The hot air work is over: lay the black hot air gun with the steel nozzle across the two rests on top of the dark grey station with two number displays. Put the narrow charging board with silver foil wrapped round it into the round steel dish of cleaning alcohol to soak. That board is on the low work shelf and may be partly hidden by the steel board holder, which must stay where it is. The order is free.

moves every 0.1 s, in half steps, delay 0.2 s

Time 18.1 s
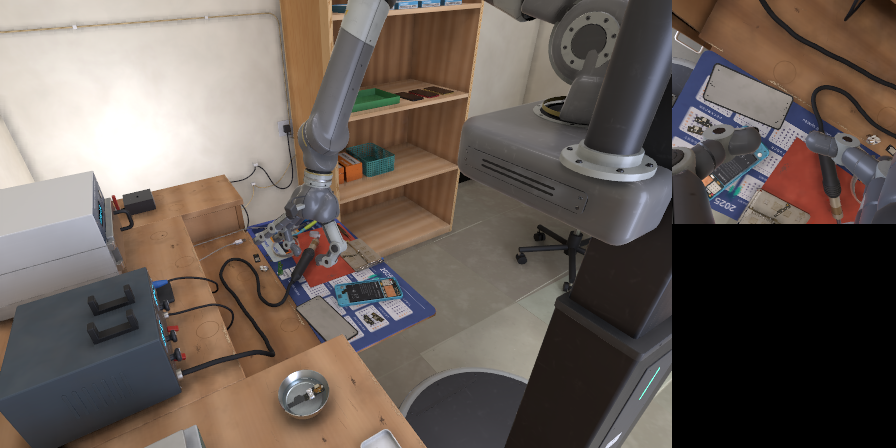C532 R478635429482596477413495548043t500466658i530625657m500532660r470617664e540486467

R491532602495480509500r500505496
R490532600495480509500r500505496e580600553
R492530590495482509500r500505496
R492526577497486508500r500504496e556588524
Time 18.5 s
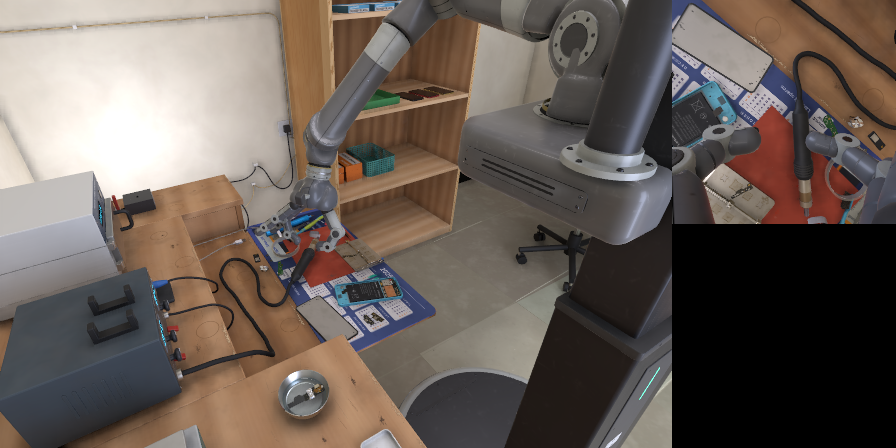C532 R476642451480593470406491534043t500466658i530625657m500532660r470622660e560509484

R494520558498490505500e544582514
R495514540500492504500r500503497e532564507
R497508521e521536503
R499502507r500505496e507512501
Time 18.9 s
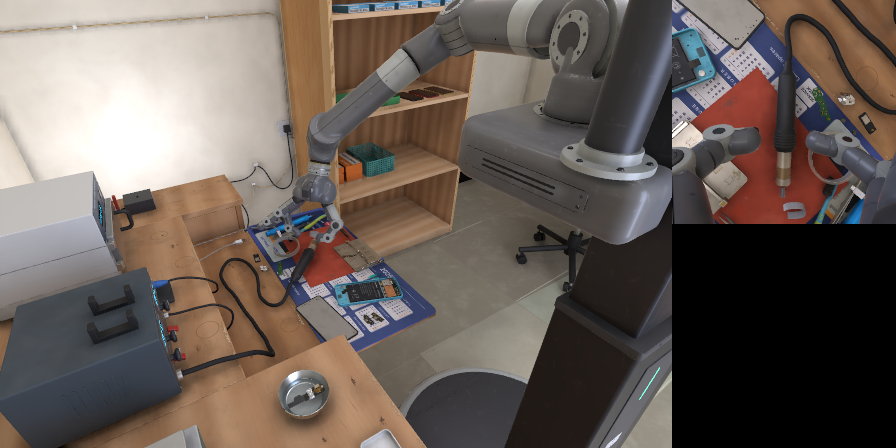C532 R474646462479592467404488527043t500466658i530625657m500532660r470621660e571527488

Re500498500
R500500500r500502498
hold
R497512495
